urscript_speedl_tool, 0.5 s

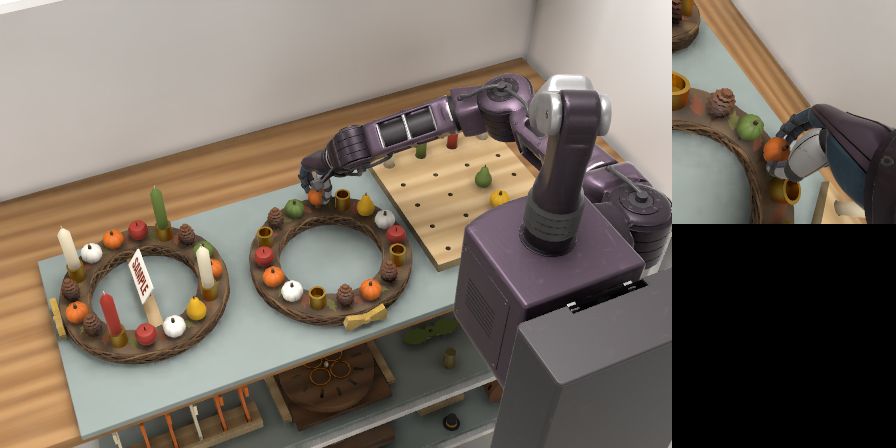R -48 1134 1175, 1 100 2, -62 -1 78, 29, tips 12 17 104, 20 59 105, 5 59 105, -9 36 47, -18 35 42. Base. Camera 2074, -1 72 69, 100 1 0

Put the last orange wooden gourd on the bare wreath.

speedl(in_tool([0.001, -0.001, 0.025, 0.00, 0.00, 0.00]), a=5)
rq_move(210)
set_thumb([0.000, 0.000, 0.000])
set_index([0.000, 0.000, 0.000])
set_middle([0.000, 0.000, 0.000])
set_ring([0.000, 0.000, 0.000])
set_little([0.000, 0.000, 0.000])
set_base([0.000, 0.000, 0.000])
